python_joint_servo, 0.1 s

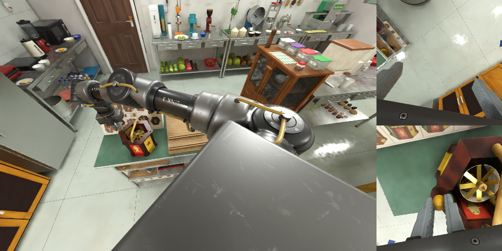R joints 89 -7 -130 29 -67 34 -8, 680 -131 185, 0 0 -100, -62 -79 0, 17. L joints -31 140 38 100 -76 39 134, 483 409 498, 0 0 -100, 0 100 0, 110. Torso joints 917. Base. Head -49 51. Camera 100 -58 747, 41 -48 -78, -76 -65 0
right.servo_j([1.556, -0.122, -2.277, 0.508, -1.163, 0.592, -0.143])
right.gripper.move(0.017)
left.servo_j([-0.539, 2.443, 0.657, 1.742, -1.335, 0.689, 2.341])
left.gripper.move(0.110)
torso.move(0.917)
base.move(0.000, 0.000, 0.000)
head.move(-0.863, 0.892)

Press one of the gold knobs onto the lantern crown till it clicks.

right.servo_j([1.546, -0.123, -2.279, 0.504, -1.155, 0.588, -0.141])
right.gripper.move(0.000)
